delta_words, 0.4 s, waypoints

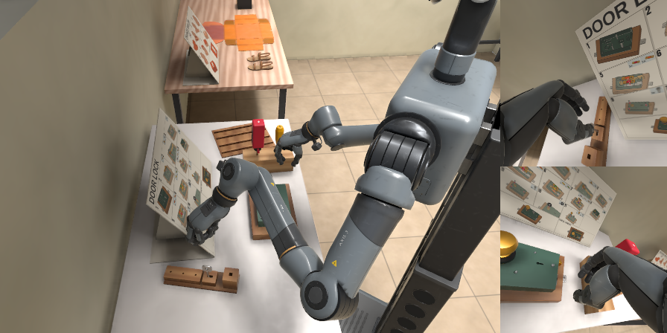R 125 862 939, -1 100 0, -93 -1 38, 24, tips 17 26 124, 25 67 125, 6 67 125, -13 40 67. L -130 831 611, 0 100 1, 85 0 52, 26, tips 17 -25 123, 25 -68 125, 6 -68 125, -13 -40 67. Base. Camera 1005, 0 69 73, 100 1 0

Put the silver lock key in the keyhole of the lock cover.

R right 0 open 1t500499500i500500500r500500500 L down 67 near 45 tipnear 1 ccw 28 close 1t500501500i500501499m500500499r500500500 B500500500
